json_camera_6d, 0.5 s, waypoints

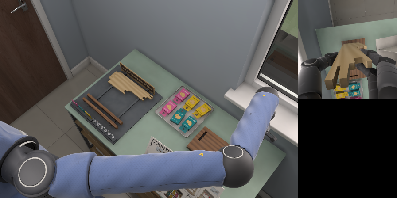R 508 219 1441, 10 62 78, -81 50 -29, 41, tips 0 -34 176, 15 44 179, -15 16 173. Base. Camera 1620, -4 -53 -85
{"arm": {"position": [0.508, 0.219, 1.441], "rotation": [0.575, 0.605, -0.551, -0.812, 0.504, -0.294], "gripper": 0.041, "thumb": [0.000, -0.034, 0.176], "index": [0.015, 0.044, 0.179], "middle": [-0.015, 0.016, 0.173]}, "base": [0.000, 0.000, 0.000]}

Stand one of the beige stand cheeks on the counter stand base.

{"arm": {"position": [0.509, 0.218, 1.440], "rotation": [0.577, 0.605, -0.549, -0.811, 0.504, -0.296], "gripper": 0.027, "thumb": [0.000, -0.013, 0.170], "index": [0.015, 0.011, 0.170], "middle": [-0.015, 0.016, 0.173]}, "base": [0.000, 0.000, 0.000]}
